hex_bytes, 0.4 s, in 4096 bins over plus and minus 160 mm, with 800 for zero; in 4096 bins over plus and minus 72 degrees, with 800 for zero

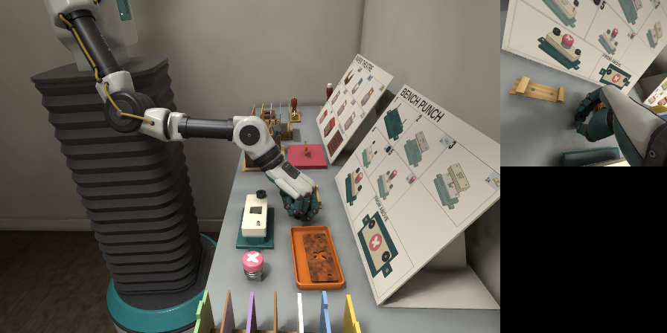R 85 444 585, 0 100 0, 88 0 -47, 16, tips 15 31 124, 24 63 125, 6 62 124, -10 40 62, -21 39 56. Base. Camera 460, -3 47 88, 100 7 0

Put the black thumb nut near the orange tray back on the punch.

7FD80176C800800800FD880B81B7FC7FA7E17FD8017F27FE8028047D97F98087DB800800800
